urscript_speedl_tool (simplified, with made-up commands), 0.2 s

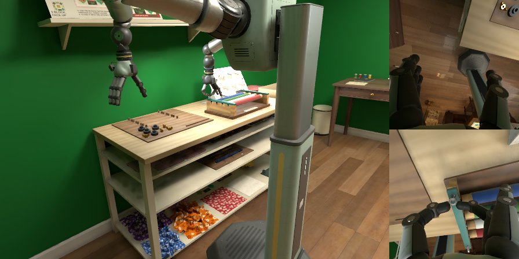R 87 379 1729, -1 100 -1, 84 2 55, 10, tips 0 -16 129, 23 90 139, 0 11 131, -23 83 142. L -272 210 999, 0 100 0, 63 0 78, 126, tips 0 76 145, 23 -74 147, 0 -74 147, -23 -74 147. Base. Camera 503, -2 34 94, 100 5 0

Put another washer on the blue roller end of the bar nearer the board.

right: speedl(in_tool([0.000, 0.002, 0.012, 0.00, 0.00, 0.00]), a=5)
right: rq_move(255)
right: set_thumb([0.000, 0.000, 0.000])
right: set_index([0.000, 0.000, 0.000])
right: set_middle([0.000, 0.000, 0.000])
right: set_ring([0.000, 0.000, 0.000])
left: speedl(in_tool([0.000, 0.000, 0.000, 0.00, 0.00, 0.00]), a=5)
left: rq_move(0)
left: set_thumb([0.000, 0.000, 0.000])
left: set_index([0.000, 0.000, 0.000])
left: set_middle([0.000, 0.000, 0.000])
left: set_ring([0.000, 0.000, 0.000])
set_base([0.000, 0.000, 0.00])
